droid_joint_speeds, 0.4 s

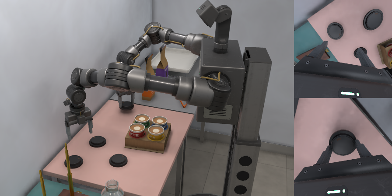R joints 95 33 -121 92 -61 3 17, 544 -297 57, 0 0 -100, -76 -65 0, 73. L joints 103 9 -128 59 -65 29 -88, 661 200 157, 0 0 -100, -76 -65 0, 94. Torso joints 735. Base. Camera 162 1472 1058, 13 -87 -47, -99 -15 1

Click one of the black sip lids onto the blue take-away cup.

[0.19, -0.07, 0.13, 0.74, -0.16, -0.12, 0.74, 0.36, 0.01, 0.00, 0.00, 0.00, 0.00, 0.00, 0.00, 0.15, -0.003, 0.000, 0.000, 0.000]
